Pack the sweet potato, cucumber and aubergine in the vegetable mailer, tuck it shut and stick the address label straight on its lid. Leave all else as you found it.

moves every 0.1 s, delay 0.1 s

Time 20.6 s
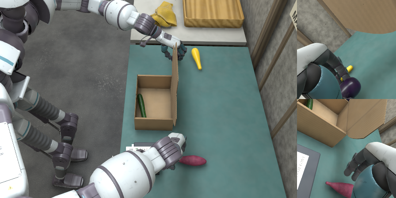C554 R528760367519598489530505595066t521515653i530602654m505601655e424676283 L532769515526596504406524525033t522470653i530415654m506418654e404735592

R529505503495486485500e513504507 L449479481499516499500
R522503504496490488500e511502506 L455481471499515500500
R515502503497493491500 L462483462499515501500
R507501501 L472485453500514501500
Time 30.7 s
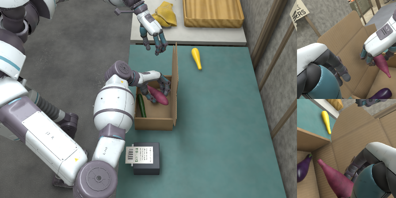C554 R510750437541588476574483565036t522528653i530584655m506584655e460699316 L503726484510597480426521564040t521472653i530412655m506412654e415717598

hold
hold
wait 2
L499500500
hold
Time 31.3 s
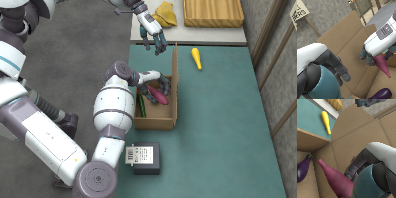C554 R510750437541588476573483566036t522528653i530584655m506584655e460700316 L503726484510597480426521564040t521472653i530412655m506412654e415717598

hold
hold
R500511501
R500524501
R500538501e496519503
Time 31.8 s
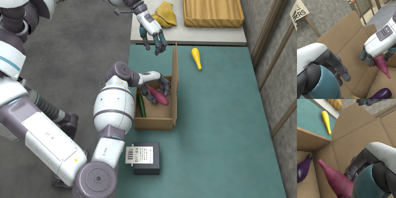C554 R510753437541588476574483566036t522528653i530584655m506584655e459700316 L503726484510597480426521564040t521472653i530412655m506412654e415717598

R500543500e494520503
R500545500e493521503
R499542500e492521503
R499535500e494518503
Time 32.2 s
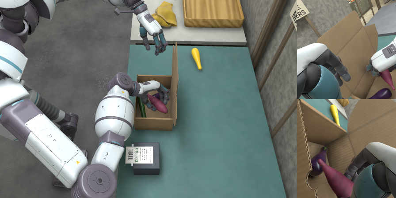C554 R510769437541588476574483566036t522528653i530584655m506584655e457708317 L503726484510597480426521564040t521472653i530412655m506412654e415717598

R500527499t500516496e495513502
R500519499
R500514499
R499509500
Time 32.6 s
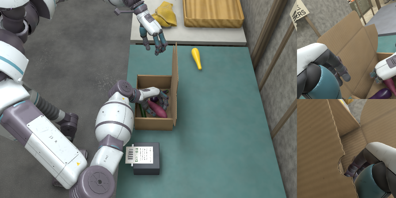C554 R510780437541588476574483566036t522528653i530584655m506584655e455714318 L503726484510597480426521564040t521472653i530412655m506412654e415717598

hold
hold
hold
R500504499t502508499i500495499m500497499
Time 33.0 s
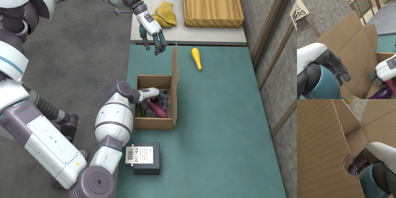C554 R510780437542588476573483566036t520528652i529585655m506585655e455715319 L503726484510597480426521564040t521472653i530412655m506412654e415717598

Rt501500500i500499500m500499500
Rt500499500i500501500m500501500
hold
Rt501499500i500501500m500501500
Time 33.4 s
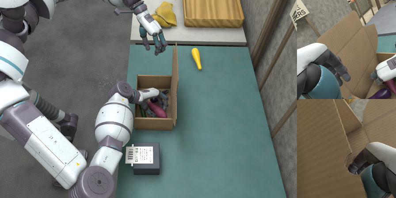C554 R510781437541588476573483566038t519527652i529586655m506586655e455715319 L503726484510597480426521564040t521472653i530412655m506412654e415717598

Rt501498500i500501500m500501500
Rt501494501i500506500m500506500
Rt502493501i500507500
Rt503492501
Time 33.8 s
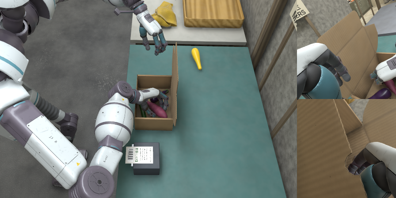C554 R510781437541588476574483566043t519527652i529589655m505590655e455715319 L503726484510597480426521564040t521472653i530412655m506412654e415717598

Rt504491501i500502499
hold
Rt505492502
R500503499500500500500t505492501
Rt505491501
R499500499t506491501
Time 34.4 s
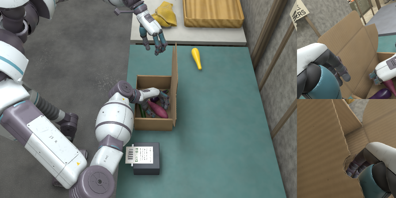C554 R510781437541588476573483566049t520523653i529593654m505593655e455715319 L503726484510597480426521564040t521472653i530412655m506412654e415717598

R499495499t506491501
R499484499
R500470500e505485497
R500457500t497505500e508477496
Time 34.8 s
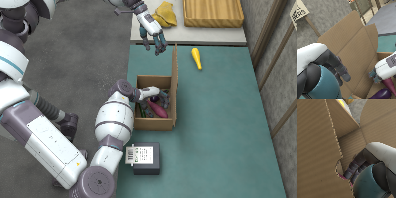C554 R510777437541588476573483566058t525515654i529593654m505593655e455714318 L503726484510597480426521565040t521472653i530412655m506412654e415717598

R500450501t496508499e509473497
R500448500e509473497
R501446501t498505499e510472498
R500451500e509474499
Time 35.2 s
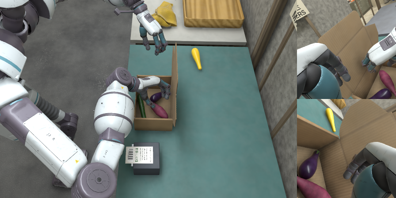C554 R510757437542588476573483566051t522522653i529593654m505593655e458704317 L503726484510597480426521564040t521472653i530412655m506412654e415717598

R501455500t500501500e508476500
R500465500e506481500
R500475500e505486501
R500484501e503491501
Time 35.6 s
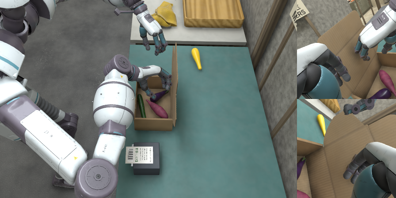C554 R510741437541588476573483566049t521523653i529593654m505593655e461695316 L503726484510597480426521564040t521472653i530412655m506412654e415717598

hold
R500499500
hold
hold
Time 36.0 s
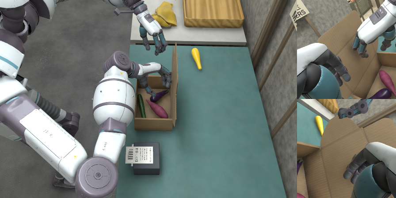C554 R510738437541588476573483566049t521523653i529593654m505593655e462693316 L503726484510597480426521564040t521472653i530412655m506412654e415717598

B499500500
B492501500
B478502501
B462503501
B449504501
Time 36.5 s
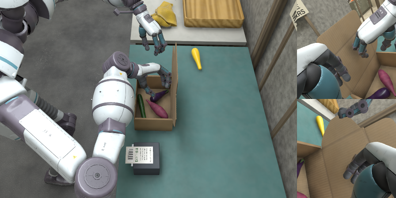C554 R508739437541588476574484566049t521523653i529593654m505593655e459693317 L501727484509598480426520564040t521472653i530412655m506412654e412717599

B440505501
B437505502
B440504502
B449504501
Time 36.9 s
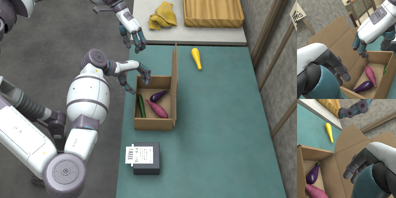C554 R484737441542588476573483566049t521523653i529593654m505593655e437693319 L477726487510597480426521564040t521472653i530412655m506412654e389717601

B462503500
B478502500
hold
hold
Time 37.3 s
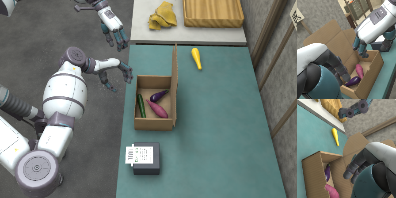C554 R467737443542588476573483566049t521523653i529593654m505593655e421693321 L459725489510597480426521564040t521472653i530412655m506412654e372717603

hold
hold
hold
hold
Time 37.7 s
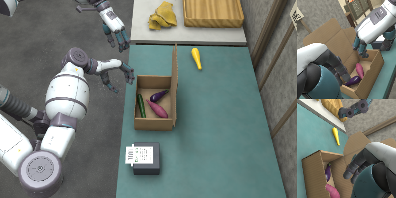C554 R469738442541588476573483566049t521523653i529593654m505593655e421693321 L462726489510597480426521564040t521472653i530412655m506412654e372717603

hold
hold
hold
hold
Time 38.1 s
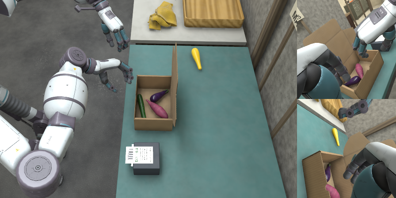C554 R468738442542588476573483566049t521523653i529593654m505593655e421693321 L461726489510597480426521564040t521472653i530412655m506412654e372717603

R500497498503497497500t500501500m500498499 L503499500497498496500
R502495495507493494500t500504500i500496500m500495499 L507499500493496492500
R504493491511487490500 L511499500489495487500
R505491488514484487500m500497500 L513498500486495482500
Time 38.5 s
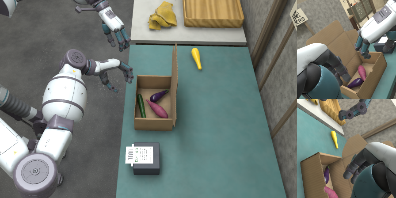C554 R469737442545587482570478568047t522524653i529592654m506591654e417693317 L463726489515596476426527561040t521472653i530412655m506412654e369718604

R506491485514481485500i501500500m501500500 L514498500486497478500
R509491484512479485500t500506499i500497500m500499500 L513499500488499476500
R512491482510477486500t500501500i500499500m500500501e452493464 L513499500490502475500
R514491481508476487500t500504500i500498500m500498500 L513501500492505476500
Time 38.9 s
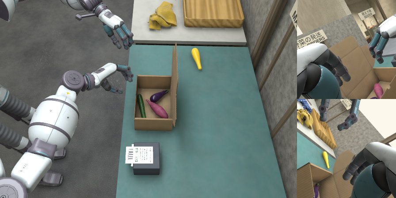C554 R472733438562578509546455577041t522528653i530589654m506588654e398695301 L469724488541583461435556551040t521472653i530412655m506412654e356724604

R515492481505477489500t500498500i500501500m500501500 L513501500495508477500
R515492481503478490500t500498501 L512500499498510478500
R514493484501481492500m500501500 L510499499500509483500
R511495488500486495500 L508499501501506489500
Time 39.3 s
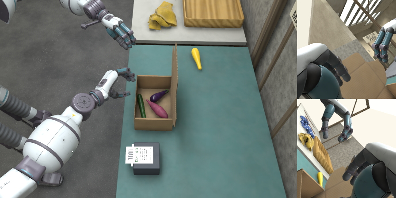C554 R478728432566565537509444582040t521528653i530588654m506589654e385689291 L475723487561561449465578552040t521472653i530412655m506412654e355715609

R509496491499490497500 L506500501501505492500
R508496492499491498500 L505500501501505494500
R508495493499492498500 L505499502502505494500
R508496493499492498500 L504499501502505494500
